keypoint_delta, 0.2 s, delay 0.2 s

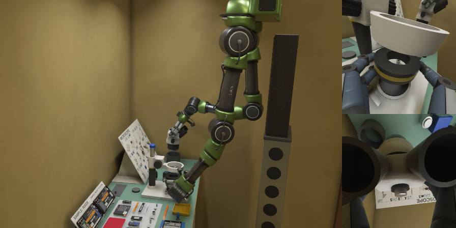R 27 585 1932, -54 84 0, -8 -5 -100, 97, tips 0 -58 145, 12 57 147, -12 57 146. L 38 729 1568, -34 22 92, 93 -10 37, 74, tips 0 47 145, 12 -54 146, -12 -35 147. Base. Camera 1591, 1 23 97, 100 -3 0

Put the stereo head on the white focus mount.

R500466405497502478509502506t500545494i500464498m500463497 L500500500486501494514498505t500484499i500522499m500501500 B500500500
